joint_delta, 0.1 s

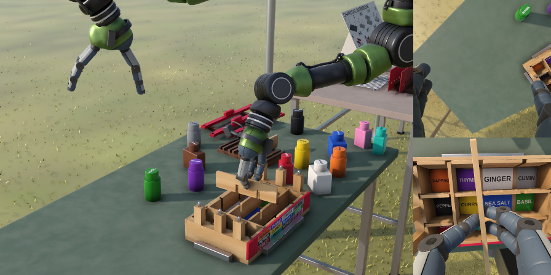R joints -33 -3 88 17 -52 136, 430 3 910, 10 -14 -98, -39 -92 9, 0, tips 0 -9 145, 12 8 147, -12 8 146. L joints -9 61 30 20 -115 32, 736 89 1164, 17 -2 -99, -92 -36 -15, 126, tips 0 75 145, 12 -74 147, -12 -74 147. Torso joints 841. Base. Camera 310 1200 1529, 17 -91 -39, -98 -18 -1

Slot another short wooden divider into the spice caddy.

R487510458475542552500t500520489i500483492m500483491 L500498504501498501500 B500500500
